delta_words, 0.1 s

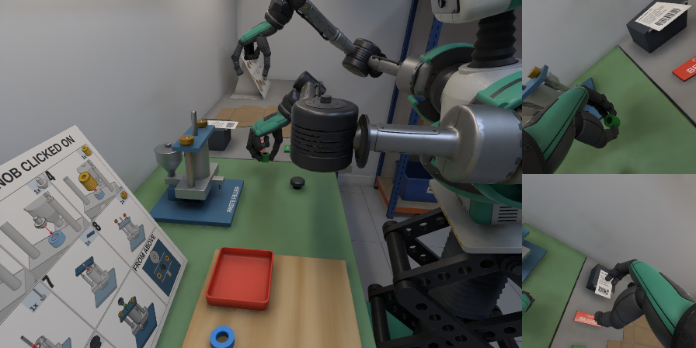R -22 151 940, 0 100 0, -96 0 28, 60, tips 15 9 124, 24 84 126, 6 84 125, -10 40 67, -21 39 60. L 17 353 800, 0 100 2, 99 0 -11, 17, tips 15 -29 124, 24 -61 125, 6 -61 125, -10 -43 56, -22 -42 51. Base. Camera 422, 1 46 89, 100 -2 0

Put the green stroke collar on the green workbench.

R up 1 tipaway 0 open 1t500500500i500500500m500500500r500500500l500500500 L right 3 down 35 away 2 tipaway 0 close 15t501486496i498507498m500506497r500500500l500500500 B500500500
